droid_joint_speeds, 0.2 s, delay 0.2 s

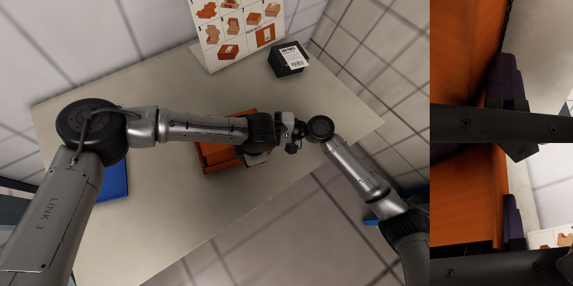R joints 21 42 -31 99 116 -50 -143, 502 -169 117, 23 95 -20, 38 10 92, 9. L joints 81 -2 -103 90 78 -78 18, 425 -124 93, 6 2 -100, -97 -22 -6, 0. Torso joints 350. Base. Head -6 66. Camera 219 -6 676, 41 -4 -91, -11 -99 0

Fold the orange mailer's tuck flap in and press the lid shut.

[0.01, 0.09, 0.02, -0.09, 0.17, -0.07, -0.14, 0.71, -0.02, 0.00, 0.01, -0.03, 0.02, 0.02, -0.04, 1.00, 0.007, 0.000, 0.000, 0.00, 0.00, 0.00]
